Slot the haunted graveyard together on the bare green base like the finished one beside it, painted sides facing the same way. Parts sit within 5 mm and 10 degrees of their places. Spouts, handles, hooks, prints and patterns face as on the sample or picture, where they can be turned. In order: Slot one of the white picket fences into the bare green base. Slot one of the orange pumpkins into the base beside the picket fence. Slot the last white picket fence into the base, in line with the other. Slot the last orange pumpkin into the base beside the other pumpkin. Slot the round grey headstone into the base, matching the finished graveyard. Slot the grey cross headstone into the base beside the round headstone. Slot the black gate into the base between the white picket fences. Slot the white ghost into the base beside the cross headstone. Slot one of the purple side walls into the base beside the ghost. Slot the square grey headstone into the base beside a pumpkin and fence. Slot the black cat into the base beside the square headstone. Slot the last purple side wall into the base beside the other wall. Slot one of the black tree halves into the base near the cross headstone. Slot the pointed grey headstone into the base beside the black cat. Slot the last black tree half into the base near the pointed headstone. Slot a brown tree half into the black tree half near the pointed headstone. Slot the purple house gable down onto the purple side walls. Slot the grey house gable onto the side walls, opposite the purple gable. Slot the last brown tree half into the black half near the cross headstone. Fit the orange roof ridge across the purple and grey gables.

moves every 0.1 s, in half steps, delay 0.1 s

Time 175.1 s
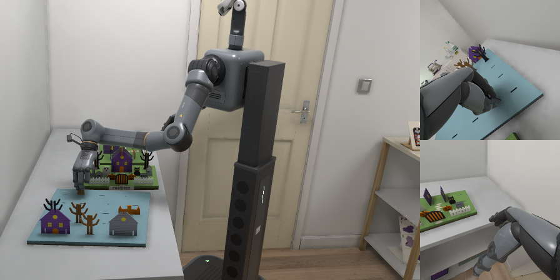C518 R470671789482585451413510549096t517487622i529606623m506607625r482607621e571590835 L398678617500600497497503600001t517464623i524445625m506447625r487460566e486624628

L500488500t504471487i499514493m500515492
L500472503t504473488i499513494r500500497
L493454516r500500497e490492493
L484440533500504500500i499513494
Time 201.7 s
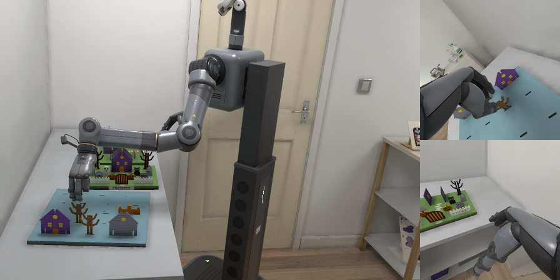C518 R470671789482585451413510549096t517487622i529606623m506607625r482607621e571590835 L412662566502600498495502600020t517472624i525435624m506435624r487460566e496621622

hold
hold
L499512501t500497500i500502501m500502501
L499526501499498501500t500494500i500504501m500504501
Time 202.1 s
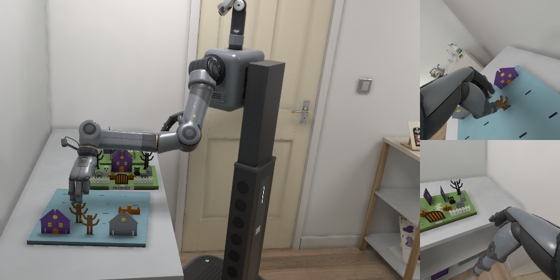C518 R470671789482585451413510549096t517487622i529606623m506607625r482607621e571590835 L412663566502600497495503600020t517472624i525435624m506435624r487460566e496621622

L499534501i500505500m500504500
L500532503t500495500i499507500m500506500
L501524501t500495500i499507500m500506500
L500514500t500495500i499506500m500505500
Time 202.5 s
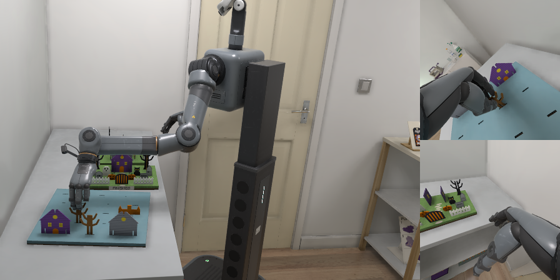C518 R470671789482585451413510549096t517487622i529606623m506607625r482607621e571590835 L412670566501600497494503600008t517465624i525441625m506440625r487460566e496623624

L500506500t500495500i499506499m500506500
Lt500495500m500506500
Lt501494498i500505498m500502498
Lt502483493i499510496m500506496r500500498
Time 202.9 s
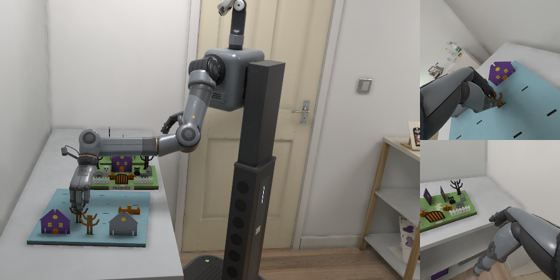C518 R470671789482585451413510549096t517487622i529606623m506607625r482607621e571590835 L412671566501600497494503600000t517462624i524446625m506446625r487460566e496623624

Lt504473487i499515494m500510493r500500497
Lt504472486i499516493m500512493
Li499517493m500513493r500500497
Li499518492r500500497
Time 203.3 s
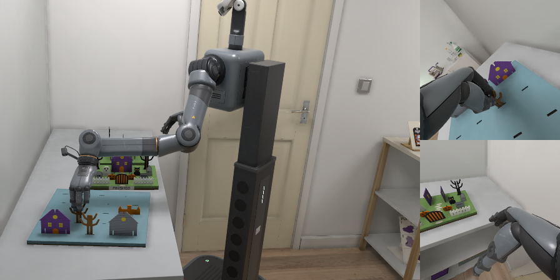C518 R470671789482585451413510549096t517487622i529606623m506607625r482607621e571590835 L412672566501600497494503600000t517460623i524446625m506446624r487460564e496623624

L500498500
L500488500t504473487r500500497
L500474503
L497454517501502501500
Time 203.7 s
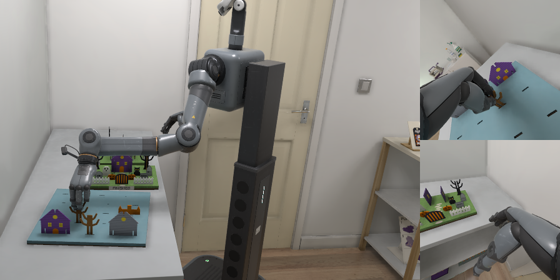C518 R470671789482585451413510549096t517487622i529606623m506607625r482607621e571590835 L412670566501600497494503600000t516460623i524446625m506447624r487460560e496623624

L493438535501504501500r500499498e507494493
L489440559500514500500
L485450578499526499500
L483462582499534499500r500499499
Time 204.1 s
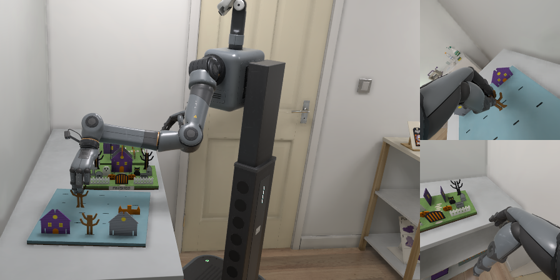C518 R470671789482585451413510549096t517487622i529606623m506607625r482607621e571590835 L410658576500600497502503600000t516460623i524446625m506447624r487459558e498622623

L483470579500538500500
L485476578501538499500
L485480578501538499500e517498494
L485482578500538500500e514496491
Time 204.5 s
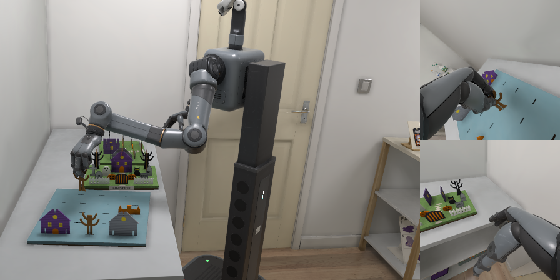C518 R470671789482585451413510549096t517487622i529606623m506607625r482607621e571590835 L406652593500600496530504595000t516460623i524446625m506447624r487458557e502623624

L483482579500538500500e510496496
L483482579501538501500e506496497
L483484576501536501500
R500500500 L483486576500536500500
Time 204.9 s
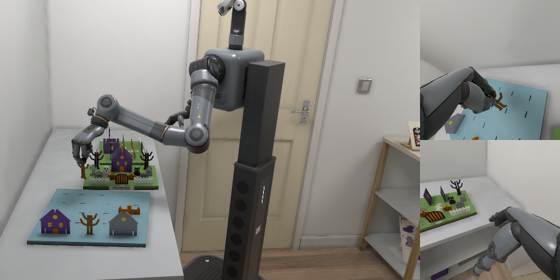C518 R470671789482585451413510549096t517487622i529606623m506607625r482607621e571590835 L403648610498600496555504583000t516460623i524446625m506447624r487458557e505622622

L483484579500538500500
L485484578501538499500
L485484578501538501500
L486486579501538501500e489492492
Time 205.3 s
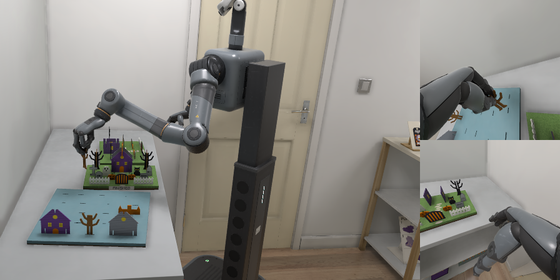C518 R470671789482585451413510549096t517487622i529606623m506607625r482607621e571590835 L399644627497600497577504564000t516460623i524446625m506447624r487458557e504622622

L489486579500538500500e484490490
L489486579500538500500e482492493
L489488579500538500500
L489488579501538501500
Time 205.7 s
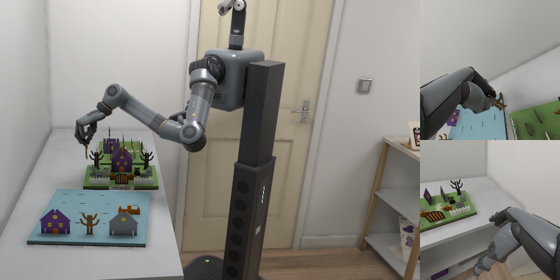C518 R470671789482585451413510549096t517487622i529606623m506607625r482607621e571590835 L396641645496600498592504540000t516460623i524446625m506447624r487458557e500620620

L490490578503536500500
L492490579501538499500t505473487m500512494r500499499
L492490579500538500500
L493490578501538501500
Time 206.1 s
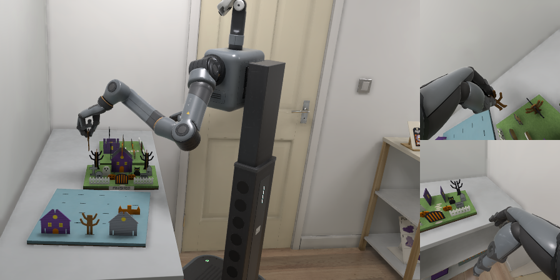C518 R470671789482585451413510549096t517487622i529606623m506607625r482607621e571590835 L394639662496600499599504512000t516460623i524446625m506446624r486457556e494619620

L494490579501538501500
L496492581500538500500
L496492578500536500500
L496492578501536501500e458488506
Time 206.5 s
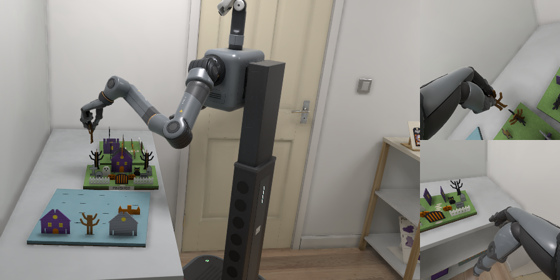C518 R470671789482585451413510549096t517487622i529606623m506607625r482607621e571590835 L392637680496600500599504484000t516460623i524446625m506446624r486457556e487618621

L497494579503538500500e458488509
L497494579501538499500
L499494581500538500500
L500496579501538501500
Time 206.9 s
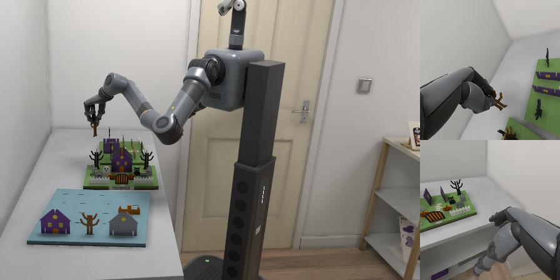C518 R470671789482585451413510549096t517487622i529606623m506607625r482607621e571590835 L391636697496600502590504457000t516460623i524446625m506446624r486457556e477616623

L500496579503538500500
L502496578501538499500
L503496579500538500500
L502496581501536501500
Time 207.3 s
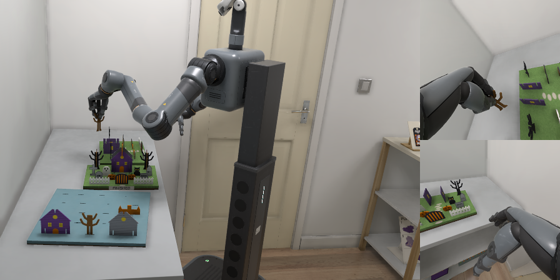C518 R470671789482585451413510549096t517487622i529606623m506607625r482607621e571590835 L392635715497600503574505433000t516460623i524446625m506446624r486457556e466614629

L502496581503536500500
L502498581503538500500
L503498579500538500500
L503500579500538500500
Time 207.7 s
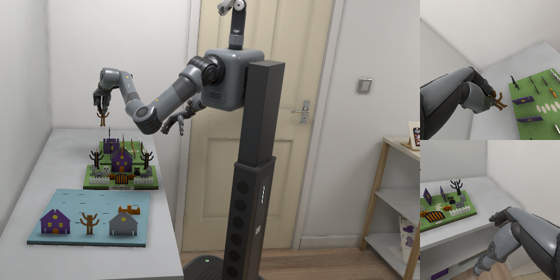C518 R470671789482585451413510549096t517487622i529606623m506607625r482607621e571590835 L392635732498600505552505415000t516460623i524446625m506446624r486457556e456613638

L502502581503538500500
L500510582503536500500
L502518583500534500500
L502532575500524500500
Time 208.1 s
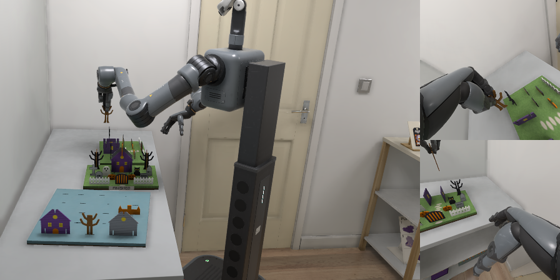C518 R470671789482585451413510549096t517487622i529606623m506607625r482607621e571590835 L392637750499600506526505404000t516460623i524446625m506446624r486457556e447610651

L501544561501512501500
L503542534501504501500
L501530510
L499516499
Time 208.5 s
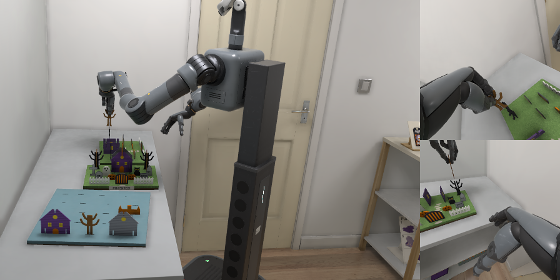C518 R470671789482585451414511549096t517487622i529606623m506607625r482607621e571590835 L392645761500600505517505402000t516460623i524446625m506446624r486457556e444611662

L500506497
hold
hold
hold
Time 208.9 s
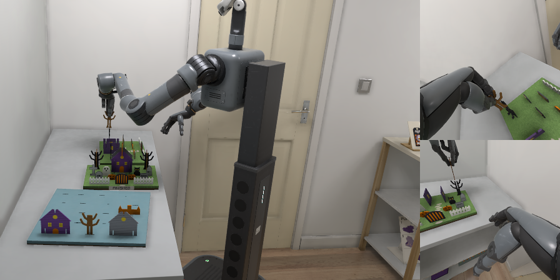C518 R470671789482585451413510549096t517487622i529606623m506607625r482607621e571590835 L392646761499600506518506402000t516460623i524446625m506446624r486457556e445612662

L501504499504494499500
L501508499508490497500
L501510499506492497500
L501508499i498519491m500511494
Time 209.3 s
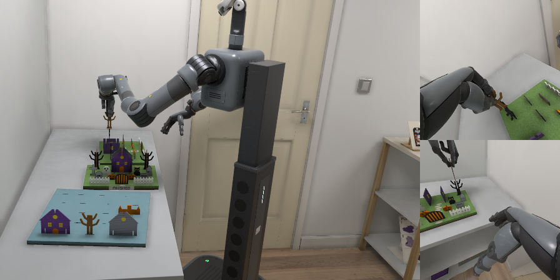C518 R470671789482585451413510549096t517487622i529606623m506607625r482607621e571590835 L392647761500600509522509403000t516460623i524446625m506446624r486457556e446613661

L500508500
L500510500
L500510500
L500512500
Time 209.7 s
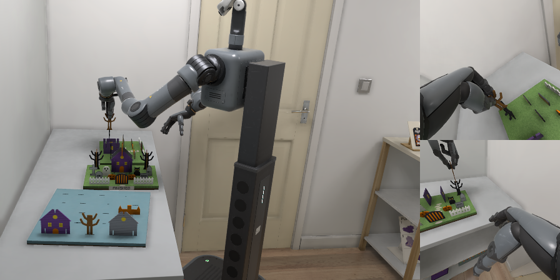C518 R470671789482585451413510549096t517487622i529606623m506607625r482607621e571590835 L392649761501600510523509403000t516460623i524447625m506446624r486457556e447614661

L499514499
L499518499
L500516500
L500516500
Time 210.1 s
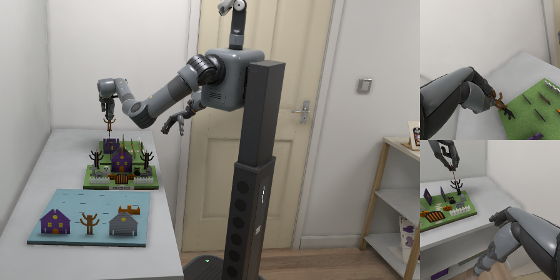C518 R470671789482585451413510549096t517487622i529606623m506607625r482607621e571590835 L392651761500600510523509403000t516460623i524447625m506446624r486457556e447614661

L501516499
L501518499
L500518500
L500518500
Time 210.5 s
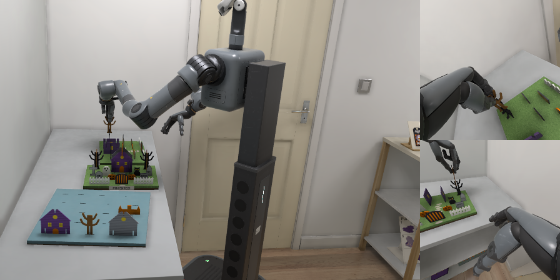C518 R470671789482585451413510549096t517487622i529606623m506607625r482607621e571590835 L392654761500600510523509403000t516460623i524447625m506446624r486457556e448615661

L500516500
L501516499
L501518499
L501518499
